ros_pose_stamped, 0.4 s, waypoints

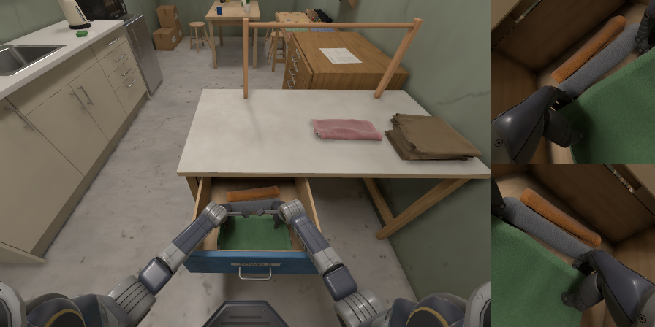R 494 -129 610, -18 4 -98, 98 2 -18, 44, tips 15 17 124, 21 76 125, 4 76 125, -13 77 122, -28 79 109. L 486 77 608, -18 -6 -98, -98 -1 18, 45, tips 15 -17 125, 21 -77 125, 4 -76 125, -13 -77 121, -28 -79 109. Base. Head 0 48. Camera 112 0 1415, 67 0 -74, 0 -100 0
right_pose: {position: {x: 0.4943, y: -0.1294, z: 0.6102}, orientation: {x: -0.700, y: -0.708, z: 0.049, w: 0.078}}
right_gripper: {position: 0.0437}
right_thumb: {thumb_x: 0.0155, thumb_y: 0.0174, thumb_z: 0.1242}
right_index: {index_x: 0.0214, index_y: 0.0761, index_z: 0.1251}
right_middle: {middle_x: 0.0038, middle_y: 0.0761, middle_z: 0.1251}
right_ring: {ring_x: -0.0126, ring_y: 0.0768, ring_z: 0.1218}
right_little: {little_x: -0.0279, little_y: 0.0792, little_z: 0.1092}
left_pose: {position: {x: 0.4857, y: 0.0767, z: 0.6084}, orientation: {x: 0.709, y: -0.699, z: -0.044, w: 0.082}}
left_gripper: {position: 0.0446}
left_thumb: {thumb_x: 0.0149, thumb_y: -0.0169, thumb_z: 0.1245}
left_index: {index_x: 0.0209, index_y: -0.0766, index_z: 0.1254}
left_middle: {middle_x: 0.0039, middle_y: -0.0763, middle_z: 0.1252}
left_ring: {ring_x: -0.0129, ring_y: -0.0765, ring_z: 0.1215}
left_little: {little_x: -0.0277, little_y: -0.0790, little_z: 0.1089}
base: {forward: 0.0000, left: 0.0000, turn_left: 0.000}
head: {pan: 0.000, tilt: 0.838}

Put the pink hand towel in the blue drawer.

right_pose: {position: {x: 0.5076, y: -0.1295, z: 0.6434}, orientation: {x: -0.703, y: -0.709, z: 0.022, w: 0.054}}
right_gripper: {position: 0.0441}
right_thumb: {thumb_x: 0.0154, thumb_y: 0.0167, thumb_z: 0.1244}
right_index: {index_x: 0.0214, index_y: 0.0760, index_z: 0.1252}
right_middle: {middle_x: 0.0037, middle_y: 0.0766, middle_z: 0.1248}
right_ring: {ring_x: -0.0129, ring_y: 0.0764, ring_z: 0.1213}
right_little: {little_x: -0.0278, little_y: 0.0793, little_z: 0.1091}
left_pose: {position: {x: 0.4994, y: 0.0767, z: 0.6417}, orientation: {x: 0.712, y: -0.699, z: -0.020, w: 0.058}}
left_gripper: {position: 0.0448}
left_thumb: {thumb_x: 0.0148, thumb_y: -0.0164, thumb_z: 0.1248}
left_index: {index_x: 0.0214, index_y: -0.0762, index_z: 0.1252}
left_middle: {middle_x: 0.0039, middle_y: -0.0766, middle_z: 0.1254}
left_ring: {ring_x: -0.0132, ring_y: -0.0766, ring_z: 0.1220}
left_little: {little_x: -0.0284, little_y: -0.0788, little_z: 0.1094}
base: {forward: 0.0002, left: -0.0001, turn_left: 0.000}
head: {pan: 0.001, tilt: 0.838}
